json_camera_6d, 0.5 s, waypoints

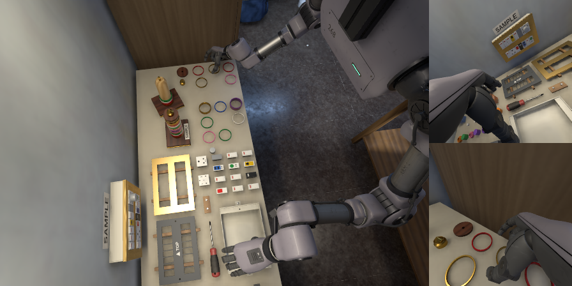R -22 -393 1235, -42 52 74, -36 -85 39, 46, tips 15 4 123, 24 88 125, 5 44 74, -11 40 66, -27 38 60. L 88 317 739, 0 36 93, 95 -28 11, 96, tips 15 12 123, 26 -105 124, 5 -106 125, -16 -106 122, -40 -102 103. Base. Camera 1062, 0 -36 -93
{"right": {"position": [-0.022, -0.393, 1.235], "rotation": [-0.833, 0.099, -0.545, -0.357, -0.848, 0.391], "gripper": 0.046, "thumb": [0.015, 0.004, 0.123], "index": [0.024, 0.088, 0.125], "middle": [0.005, 0.044, 0.074], "ring": [-0.011, 0.040, 0.066], "little": [-0.027, 0.038, 0.060]}, "left": {"position": [0.088, 0.317, 0.739], "rotation": [-0.302, -0.890, 0.342, 0.953, -0.283, 0.105], "gripper": 0.096, "thumb": [0.015, 0.012, 0.123], "index": [0.026, -0.105, 0.124], "middle": [0.005, -0.106, 0.125], "ring": [-0.016, -0.106, 0.122], "little": [-0.040, -0.102, 0.103]}, "base": [0.000, 0.000, 0.000]}

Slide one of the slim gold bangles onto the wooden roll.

{"right": {"position": [0.002, -0.400, 1.263], "rotation": [-0.863, 0.026, -0.505, -0.255, -0.884, 0.391], "gripper": 0.046, "thumb": [0.015, 0.005, 0.123], "index": [0.025, 0.088, 0.125], "middle": [0.005, 0.044, 0.074], "ring": [-0.011, 0.040, 0.066], "little": [-0.027, 0.038, 0.060]}, "left": {"position": [0.088, 0.317, 0.739], "rotation": [-0.302, -0.890, 0.343, 0.953, -0.283, 0.106], "gripper": 0.096, "thumb": [0.015, 0.012, 0.123], "index": [0.026, -0.105, 0.124], "middle": [0.005, -0.106, 0.125], "ring": [-0.016, -0.106, 0.122], "little": [-0.040, -0.102, 0.103]}, "base": [0.000, 0.000, 0.000]}
